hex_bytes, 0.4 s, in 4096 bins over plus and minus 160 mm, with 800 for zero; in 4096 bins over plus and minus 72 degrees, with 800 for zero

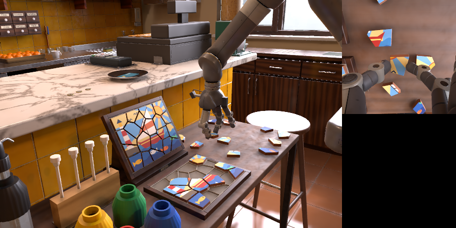R 151 451 1079, 2 100 2, 67 -3 74, 28, tips 0 -28 176, 30 110 169, 0 24 177, -30 105 171. Base. Camera 517, -1 33 94, 100 3 0

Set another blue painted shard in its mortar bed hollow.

4E032780F7C880671AEB08008008008007EA81280080080080080D7EC800800800
